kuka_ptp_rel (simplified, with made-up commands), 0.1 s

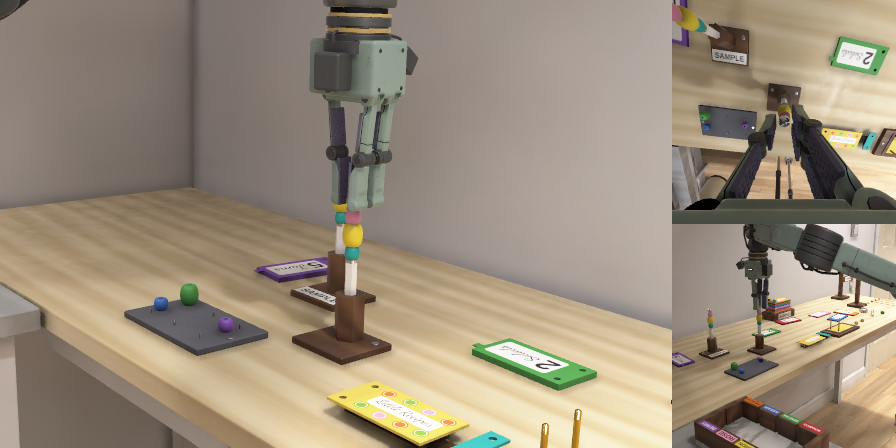R joints -28 111 88 85 69 94 -36, 758 -159 167, 0 0 -100, -37 -93 0, 20. Torso joints 585. Camera -115 -446 343, 92 32 -23, 34 -94 3

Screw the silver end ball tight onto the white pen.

PTP_REL {A1 0.05, A2 -0.42, A3 -0.35, A4 -0.16, A5 0.38, A6 0.33, A7 -11.75}
